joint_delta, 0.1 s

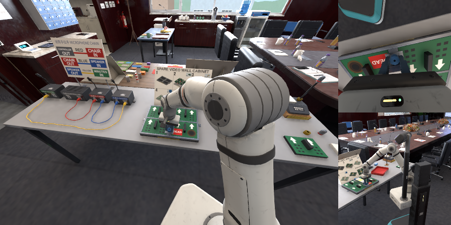R joints -57 27 107 0 46 -141, 336 428 853, 0 0 -100, -31 95 0, 26. Torso joints 395. Base. Camera -9 195 1428, 58 39 -71, 56 -83 0

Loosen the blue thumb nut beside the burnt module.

R501499502507498269510 B500500500
